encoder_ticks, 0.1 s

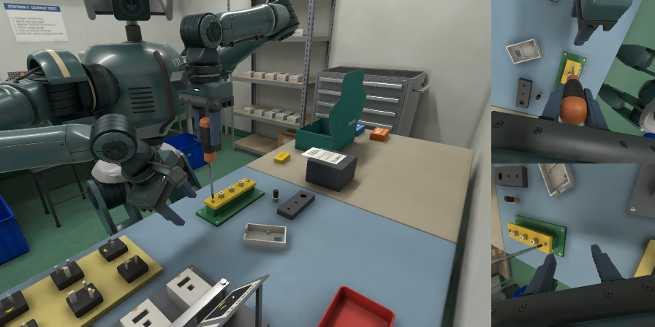R joints 80 63 -85 125 -82 63 38, 370 -140 89, 3 49 -87, 36 -82 -45, 56. L joints 119 9 -97 100 -62 83 3, 350 -41 211, 0 -1 -100, -100 -9 0, 29. Torso joints 344. Base. Camera 775 -405 413, -59 68 -43, 76 65 -1
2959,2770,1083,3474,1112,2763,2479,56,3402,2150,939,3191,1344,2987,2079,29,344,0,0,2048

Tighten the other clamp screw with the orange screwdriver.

2960,2770,1084,3475,1113,2764,2479,56,3446,2141,896,3189,1383,2948,2352,0,343,0,0,2048
